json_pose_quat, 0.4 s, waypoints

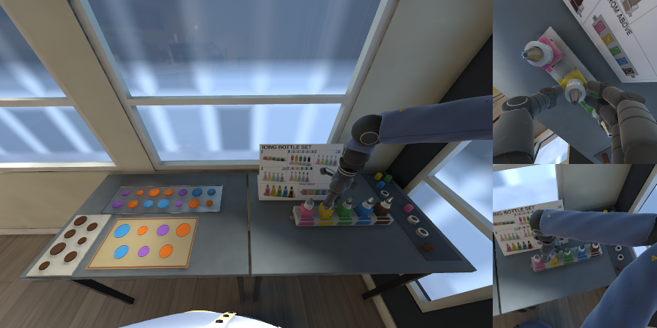R 639 -244 923, 0 -1 -100, 85 -52 0, 38, tips 0 -31 177, 15 29 178, -15 29 178. Base. Camera 138 13 1527, 73 17 -66, 23 -97 0
{"arm": {"position": [0.639, -0.244, 0.923], "rotation": [0.004, 0.872, 0.490, -0.002], "gripper": 0.038, "thumb": [0.000, -0.031, 0.177], "index": [0.015, 0.029, 0.178], "middle": [-0.015, 0.029, 0.178]}, "base": [0.000, 0.000, 0.000]}

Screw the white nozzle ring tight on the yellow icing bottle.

{"arm": {"position": [0.639, -0.243, 0.924], "rotation": [0.003, 0.873, 0.488, -0.002], "gripper": 0.026, "thumb": [0.000, -0.024, 0.177], "index": [0.015, 0.022, 0.178], "middle": [-0.015, 0.024, 0.178]}}
